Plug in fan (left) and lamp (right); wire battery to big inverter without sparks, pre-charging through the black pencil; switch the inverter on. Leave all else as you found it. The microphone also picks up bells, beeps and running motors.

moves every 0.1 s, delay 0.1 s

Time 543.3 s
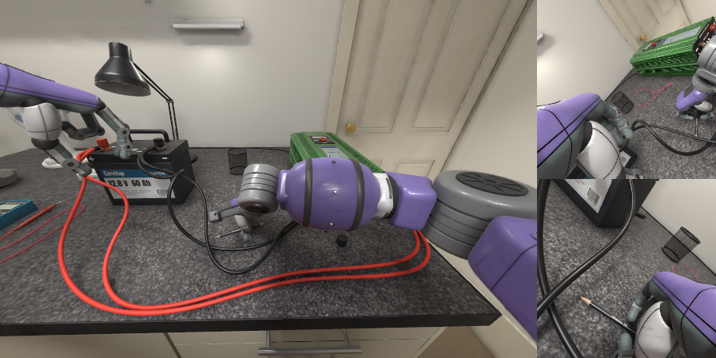C529 R484585340499600502460498591009t517530606i518564608m506544574r490540566e568534299 L435523317500599517459516410040t515481624i524426625m506426625r490460566e381522244 E500529

Ri500495500
R500502500i501495500
Rt500501500i501495500
Rt500501500i500495500
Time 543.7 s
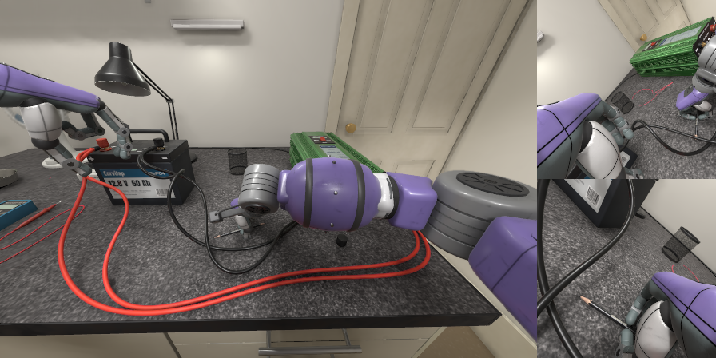C529 R484585340499600502460498591000t517535606i519556608m506544574r490540566e568534299 L435523317500599517459516410040t515481624i524426625m506426625r490460566e381522244 E500529

Rt500502500i500496500
Rt500503500i500496500
Rt500499500i500500501
Rt500501499i500498499m500500499r500500499
Rt501502498i501497498m500500497r500500497
hold
R500501499t501504499i501497499m500500497r500500497
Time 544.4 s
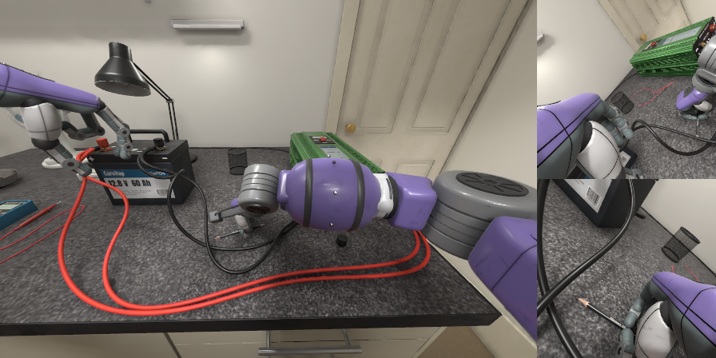C529 R484585340499600502460498591000t517536606i519553607m506543573r490540565e568534299 L435523317500599517459516410040t515481624i524426625m506426625r490460566e381522244 E500529

Ri500497499m500500497r500500497
Rt500503499m500500497
R500501500m500500497r500501498
Rt500504498i501496498r500501498
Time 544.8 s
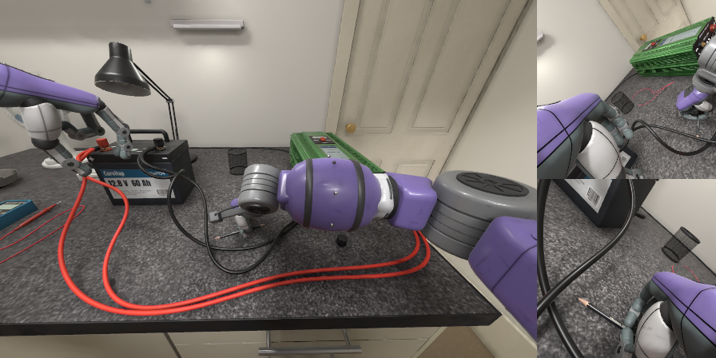C529 R484585340499600502460498591000t518537606i519553607m506544569r490540561e568534299 L435523317500599517459516410040t515481624i524426625m506426625r490460566e381522244 E500529

R500500500t500505498i501495498 Lt500496500i500505500m500504500
R500497500
R501493501t501506497i501494497 Lt500496500
R503491501t501507497i501493496 Lm500500501
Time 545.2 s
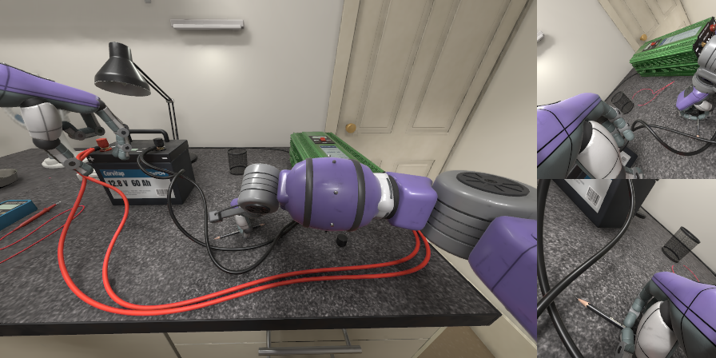C529 R484585340499600502460498591000t517537606i519553608m506544567r490541560e568534299 L435523317500599517459516410034t516478624i524429625m506429625r490460566e381522244 E500529

R506489503t501508496i501492495 L506501500500498500500t500491498i499504499m500503499r500499498
R509487504 L516503501499494499500t499500500i500501500m501500500r500499500
R513483503t501509496i502491494m500501499r500501499 L529506503498490499500t500493499i499504499m500504499r500500499
R516479500 L540508504497486498500t500503502i500498501m500500501r500500501
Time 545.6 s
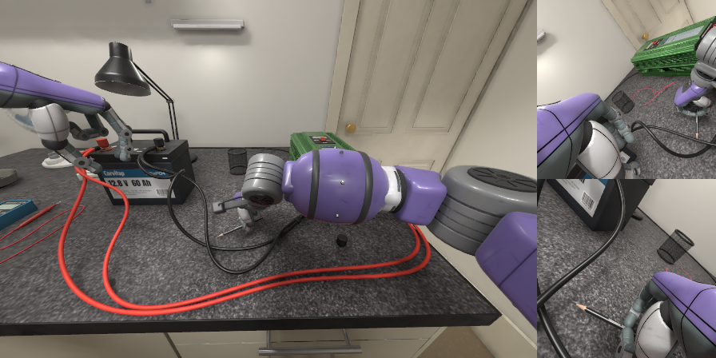C529 R486580341499600502460498591000t517537606i519553608m506544567r490541559e570532299 L438524317500599517463515408026t515472623i523433625m506431624r490459565e382522246 E500529

R522474497499498500500t501510495i502489493m500501498r500501498 L545509504497484498500t500503501
R532470493499496499500e531483487 L546509504497483498500r500500501e526484539
R543473489500492499500t501511494i502488492m500500498e542486481 L546510505497483498500e532482540
R549482486500487500500e549495474 L544513506498483499500e536484539
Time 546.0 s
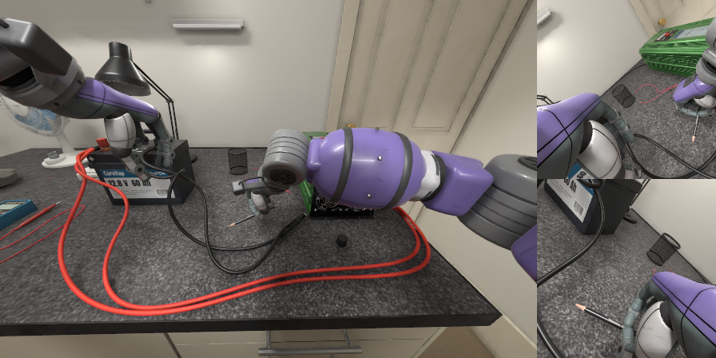C529 R496570340500600501457499590000t517538606i520553608m506545565r490543558e580527295 L456528319500599512485512402029t515475624i523431626m506431625r490459566e391516261 E500529

R552489486499484500500e550501469 L541516509498483500500e539486537
R553491485499483500500t503512494i503487491m500500499r500500499 L538519511497483500500
R553493485499483500500 L536521512497483501500e542489530
R553493485499483499500 L535523513497483501500e544484524
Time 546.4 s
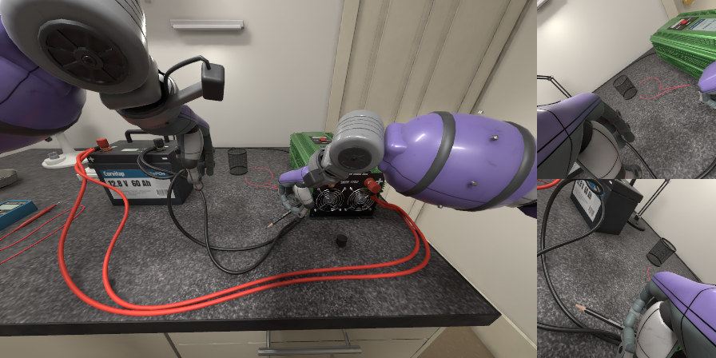C529 R518563334499600501439499579000t517538606i519553609m506545564r490543557e601526283 L473535323498600508510508401030t515476624i523431626m506431625r490460566e406511277 E500529

R554493485499483499500 L535522514497483501500e545481519
R553493485499483499500 L534522514497483501500e547485517
R554492485499483500500 L535523514497482501500e551486515
R553494486499483500500 L534522513497483501500e551492513
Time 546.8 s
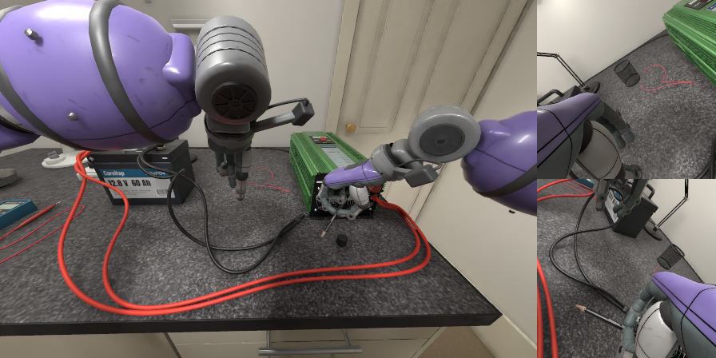C529 R543560327500600501419500559000t517538606i519553609m506545563r490543556e618528263 L490545330494600501538503407030t515476624i523431626m506431625r490460566e431502289 E500529

R551494486499484499500 L534524514498484501500e553495510
R546494487500485499500 L535529515498485501500e552504509
R540495489500487499500 L532531516498489501500
R532496492499489499500 L526533514499494500500
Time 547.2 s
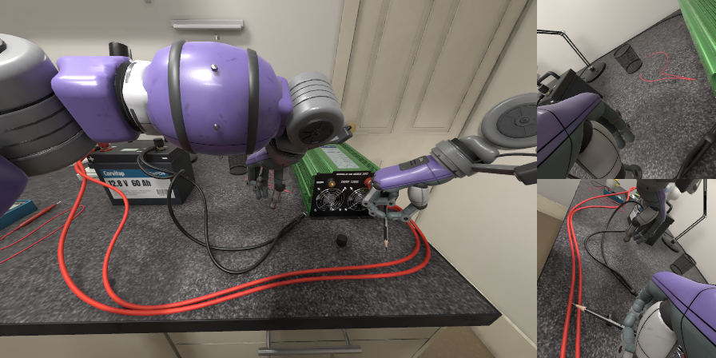C529 R562557322500600501409500542000t517538606i519553609m506545563r490543556e623529255 L502555335493600496556501417030t515476624i523431626m506431625r490460566e448502292 E500529

R519497495499493499500 L518530512
R507498498 L513525510
L509517506500500500500
R500500500 L504507502
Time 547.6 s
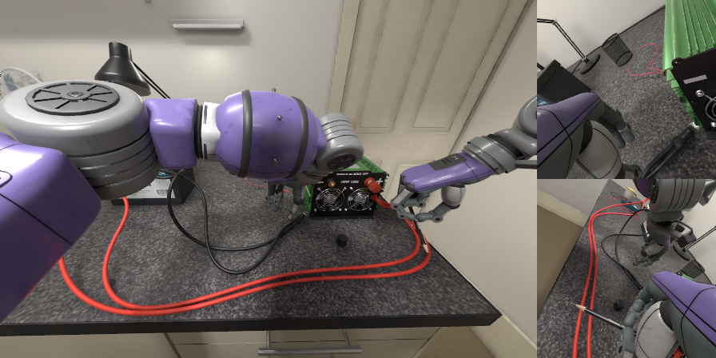C529 R571556320501600500405500532000t517538606i519553609m506545563r490543556e624529252 L511567340493600494561500421030t515476624i523431626m506431625r490460566e460511295 E500529

hold
hold
hold
hold
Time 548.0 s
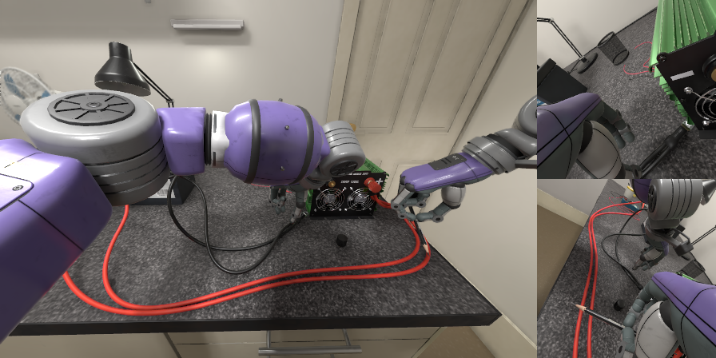C529 R571556320501600500405501532000t517538606i519553609m506545563r490543556e624529252 L512569341493600494561500421030t515476624i523431626m506431625r490460566e461512296 E500529

L502503503t500499500i500501500m500501500
L505506505501500500500
L508509507
Rt503511495i503487490r500501499 L510512508e510516502
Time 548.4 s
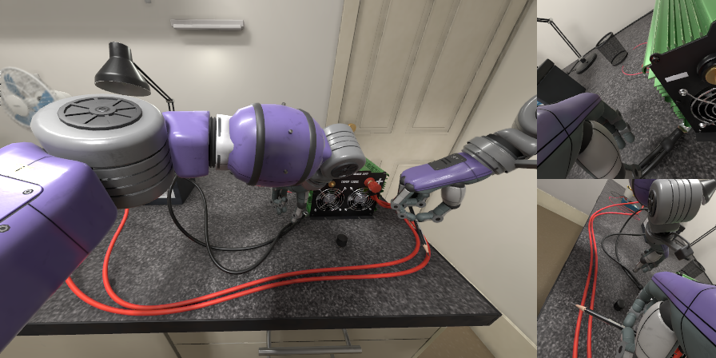C529 R571556320501600500405501532000t517538606i519553609m506545563r490543556e624529252 L514571343493600495561500421029t515475624i523432626m506432625r490460566e463513296 E500529

L508515507e508523504
L505517504e504523503
L502514502e500517502
L501511500e501513502
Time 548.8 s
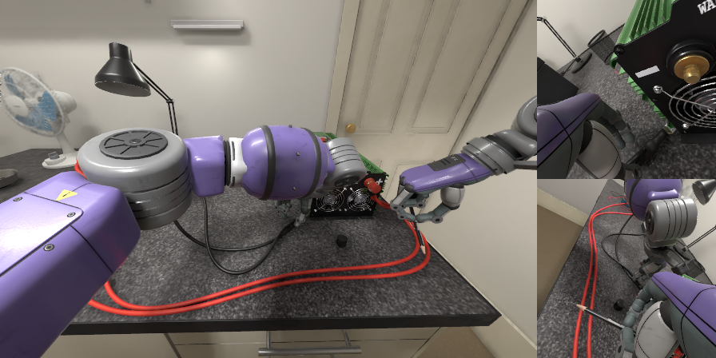C529 R571556320501600500405501532000t517538606i519553608m506545563r490544555e624529252 L517578345493600495561500421028t515475624i523432626m506432625r490460566e466522297 E500529

L500507500e498510501
L500506500e499510501
hold
hold
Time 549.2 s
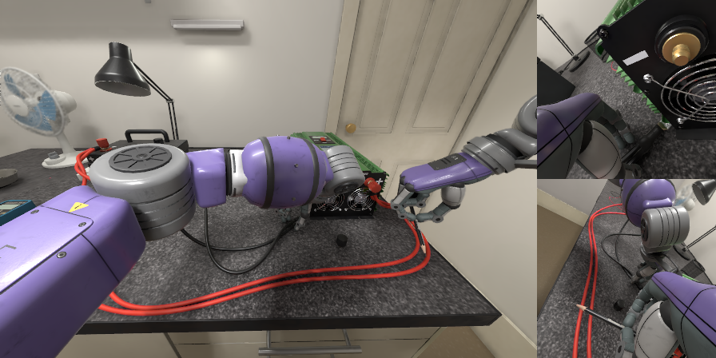C529 R571556320501600500405501532000t517538606i519553608m506545563r490544555e624529252 L517580345493600495561501421028t515475624i523432626m506432625r490460566e466526298 E500529

hold
Lt500495500i500506500m500505500
hold
Lt500495500i500507500m500505500
Lt500496500i500507500m500505500
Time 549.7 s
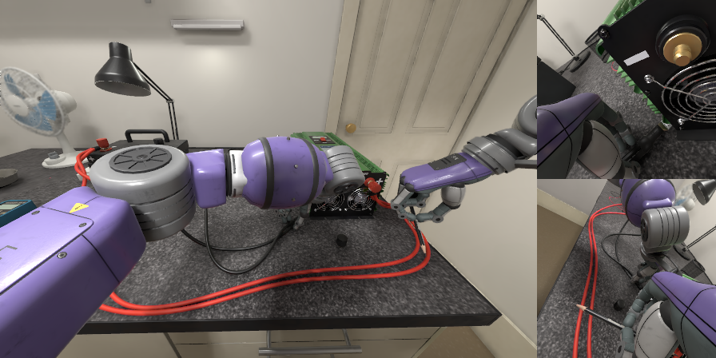C529 R571556320501600500405501532000t517538606i519553608m506545563r490544555e624529252 L517580345493600496561501421020t515471624i523436626m506436625r490460566e466526298 E500529

Lt500496500i500507499m500505500
Lt500495500i500508499m500505500
Lt500494500i500508499m500505500
Lt500493500m500505500
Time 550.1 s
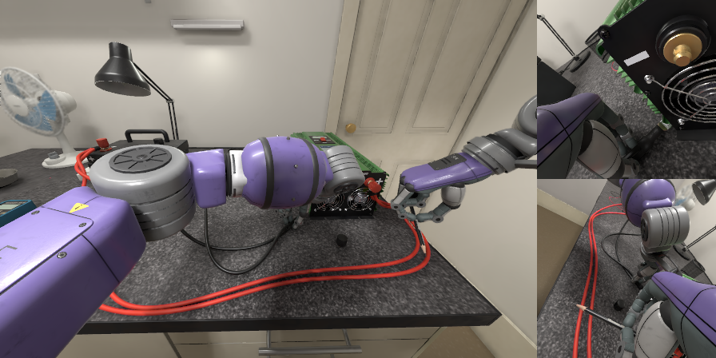C529 R571556320501600500405501532000t517538606i519553608m506545563r490544555e624529252 L517580345493600496561501421012t515469625i524442626m506442625r490460566e466526298 E500529

Lt500497499i499502499m500505500
Lm500506500
Lm500507499
Lt501489497i499506498m500503498
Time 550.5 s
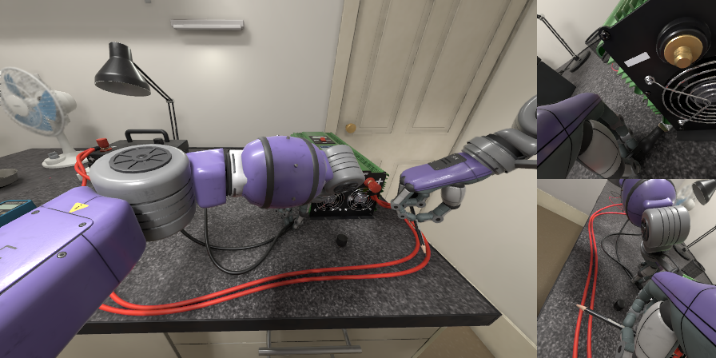C529 R571556320501600500405501532000t517538606i519553608m506545563r490544555e624529252 L516580345493600495561501421011t515470625i524442626m507446626r490460566e466526298 E500529

Lt502477494i498511497m499507496r500500498
Lt500495499i500506500m500502499r500501500
Lt501486496i499506498m499507497r500500499
L500502498t502472490i497513495m499514494r500500498
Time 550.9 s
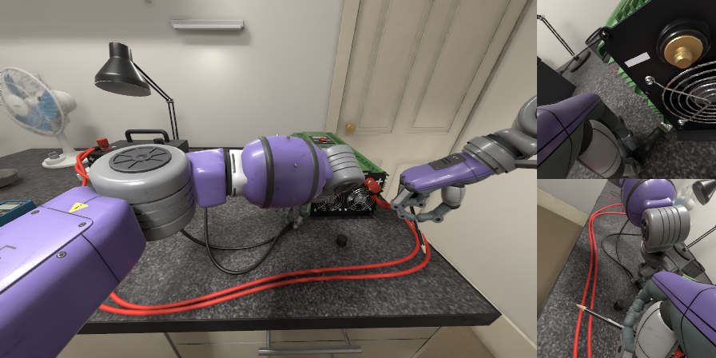C529 R571556320501600500405501532000t517538606i519553608m506545563r490544555e624529252 L517580345493600495561501421010t515471626i524445627m507446626r490460565e466526298 E500529

Ri503487489 L498501496t504459482i496518491m498519489r500500497
L495500494t505459481i496519491m497520489r500500497
R500500500 L494499493r500500497
L494497493t504459481i492512495r500500497
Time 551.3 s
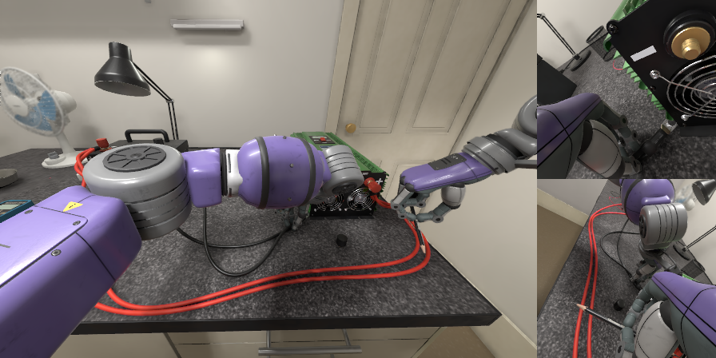C529 R571556320501600500405501532000t518538606i519553608m506545563r490544555e624529252 L515580344493600495561500421003t516469625i528450624m506452624r490460562e464526298 E500529

L495494494i492513494r500500497
L496491496t504460481r500499497
L497489497t504460481i495517492
L498491498m498515491r500499498
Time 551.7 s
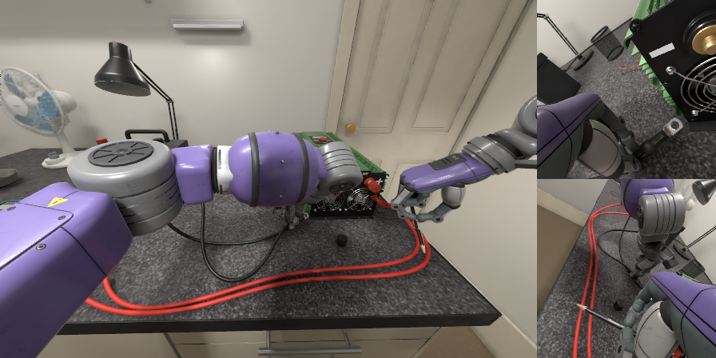C529 R572556320501600500405501532000t518538606i519553608m506545563r490544555e624529252 L513577341493600495561500421003t516467625i524448625m506452624r490459558e461524298 E500529

L499495499r500499498
Lm498516491
Lr500499499
hold
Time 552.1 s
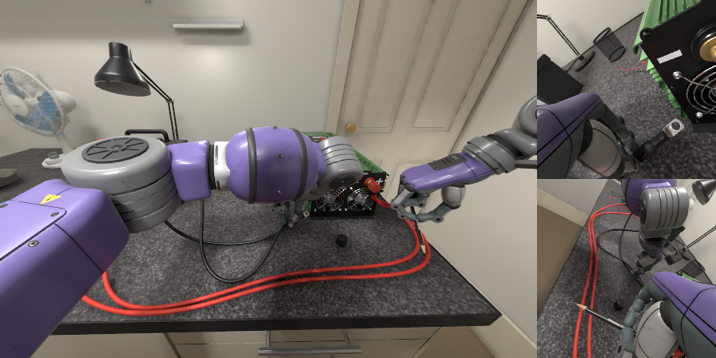C529 R572556320501600500405501532000t518538606i519553608m506545563r490544555e624529252 L513575341493600495561500421003t516468625i524448625m506452624r490458556e460523298 E500529

Lr500499500
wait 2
L498493496e497488499
L496485492e495479497
L493478489e492471495
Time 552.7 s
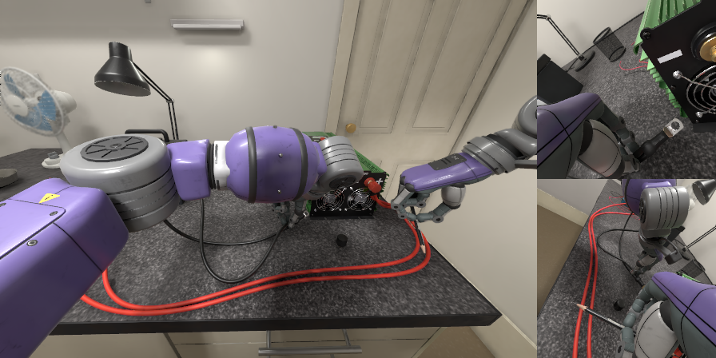C529 R572556320501600500405501532000t518538606i519553608m506545563r490544555e624529252 L513574340493600495561500421003t516468625i524448625m506452624r490457556e460521298 E500529

L491475485500501500500e487471494
L489473483502506501500e481481496
L489477482503511501500e476489497
L490483485504514501500e476489496
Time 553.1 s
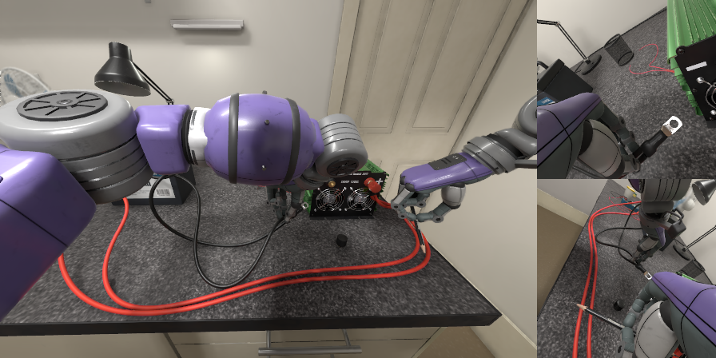C529 R572556320501600500405501532000t518538606i519553608m506545563r490544555e624529252 L509563334492600498556503417002t516468625i524448625m506452624r490457556e452510296 E500529

R499500500 L491488488505516502500e476489495
R493501502499501500500 L491493489505517502500e477492495
R485500504499502501500 L492494490505517502500
R476500506499503501500 L492494490505517502500
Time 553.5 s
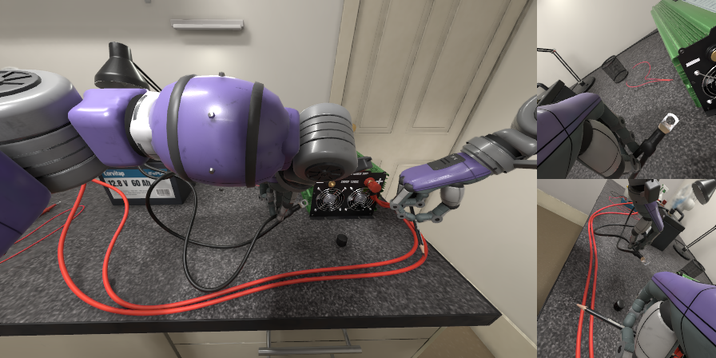C529 R570556320501600499405501532000t518538606i519553608m506545563r490544555e624529253 L505559329491599507537510408002t516468625i524448625m506452624r490457556e444507294 E500529

R472500507498504501500 L492494490505517502500
R468500508498505501500 L491494489505517502500
R468500508498505501500 L491494490506517502500
R468501507498505502500t502510496e490496518 L491494490506517502500
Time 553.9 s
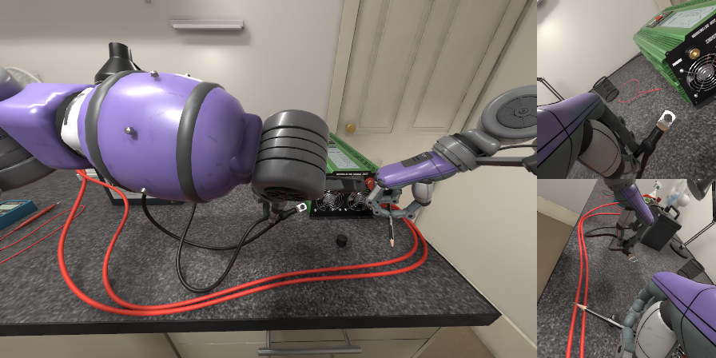C529 R557556323499600497408500538000t518538606i519553608m506545563r490544555e620529261 L502556324491598518510519402002t516468625i524448625m506452624r490457556e431506290 E500529

R468501507498505502500e490495517 L492494489505518502500
R468500508498505501500 L492494489505518501500
R468500508498505501500 L492494488505517501500e473499486
R469500508498505502500 L496493485505514501500
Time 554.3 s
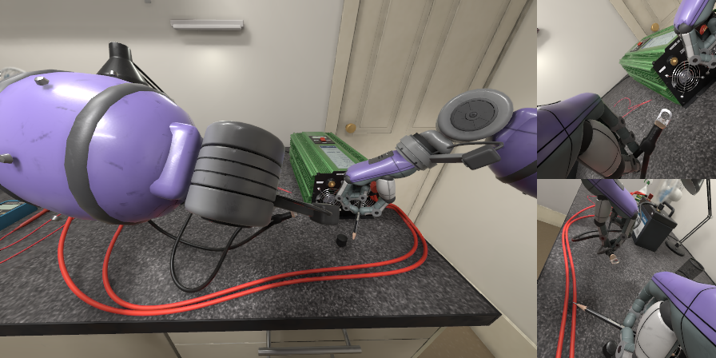C529 R545556326497600494410500544000t518538607i519552608m506545563r490544555e616528267 L499554321495596527487527404002t516468625i524448625m506452624r490457556e422506286 E500529

R470501507498504502500 L501494482504511501500
R474501508498504501500 L505496483502506501500
R478501510498504501500 L507497487500502501500
R489500512 L505498493
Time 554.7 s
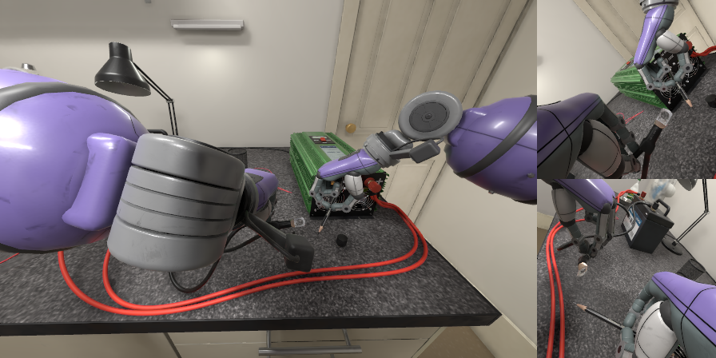C529 R531556329495599490414500551000t518538607i519552608m506545563r490544555e608527277 L499551313498594534472532410002t516468625i524448625m506452624r490457556e418504283 E500529

R500500512
R503500508
hold
hold
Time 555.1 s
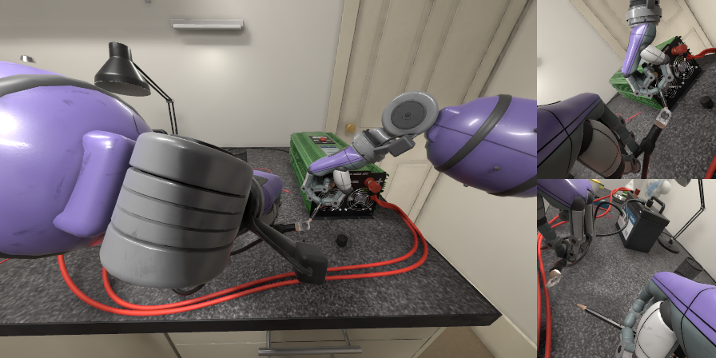C529 R530557333494599489414500552000t518538607i519552608m506545563r490544555e606527278 L500551312498594533471531409002t516468625i524448625m506452624r490457556e419504284 E500529

hold
hold
hold
hold
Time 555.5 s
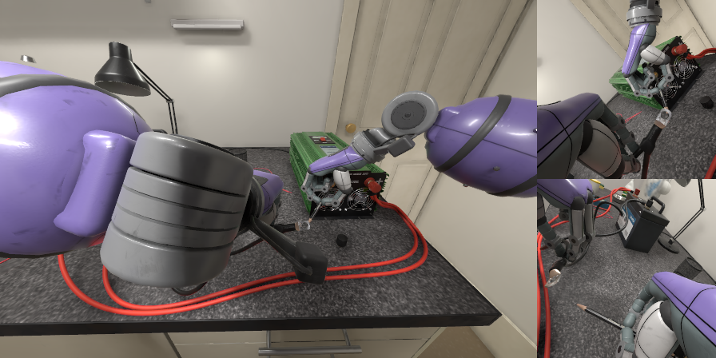C529 R530557333494599490414500552000t518538607i519552608m506545563r490544555e606527278 L500551312498594533471531409002t516468625i524448625m506452624r490457556e419504284 E500529

R503501505496496503500 L507509506
R504501509492492505500 L512517511
R503501508494493504500 L510514510
hold
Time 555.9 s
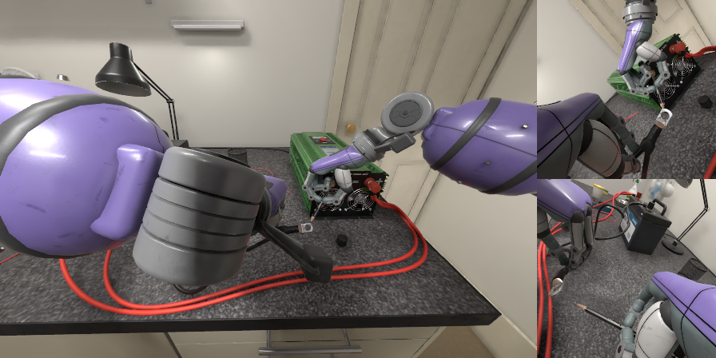C529 R531557335491598484412500547000t518538607i519552608m506545563r490544555e605529280 L503554315498594533472531409002t516468625i524448625m506452624r490457556e422506286 E500529

hold
hold
L500500500
hold
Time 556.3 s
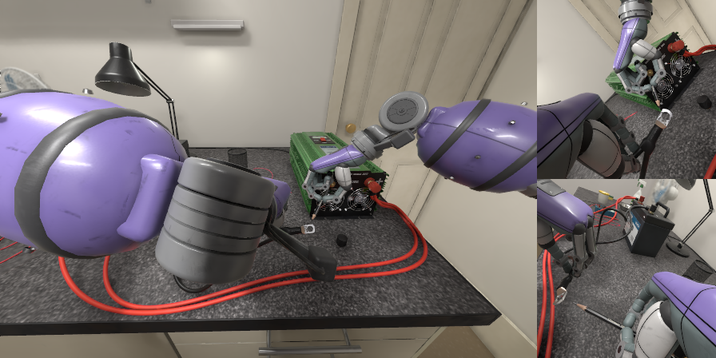C529 R531557335490598482410499544000t518538607i519552608m506545563r490544555e604529281 L504556316498594533471531409002t516468625i524448625m506452624r490457556e423507287 E500529

hold
hold
R501500501
R501501503
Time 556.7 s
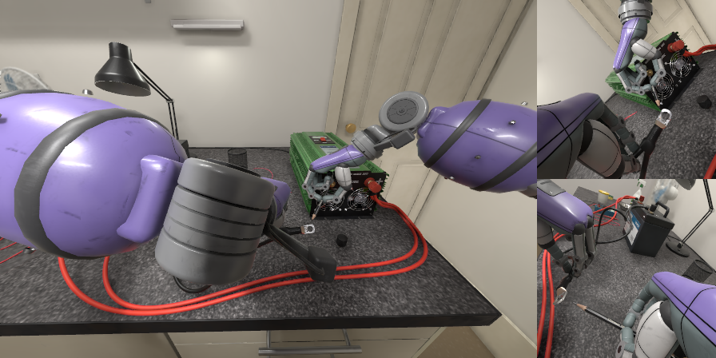C529 R531557335490598482410499544000t518538607i519552608m506545563r490544555e604529281 L503556316498594533471531409002t516468625i524448625m506452624r490457556e423507287 E500529

R501501504e498497502
R502501504
R503500504
R502500504
